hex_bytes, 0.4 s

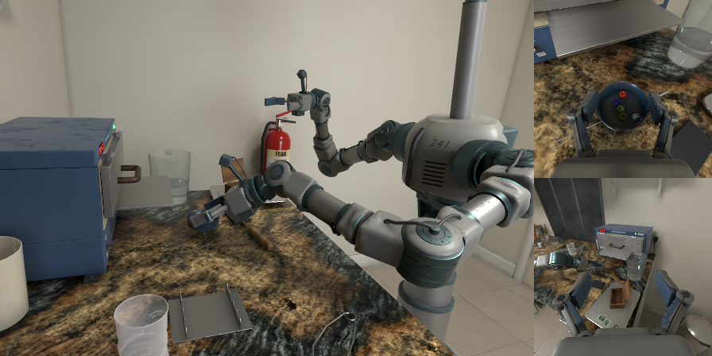R 36 90 1139, -73 7 -68, -68 -4 73, 96. L -137 326 758, -85 50 16, 18 0 98, 78. Base. Camera 376, 2 29 96, 100 -6 0

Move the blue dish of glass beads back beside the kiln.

8008008008008008000009008B7AF28DD8127923AB800800800
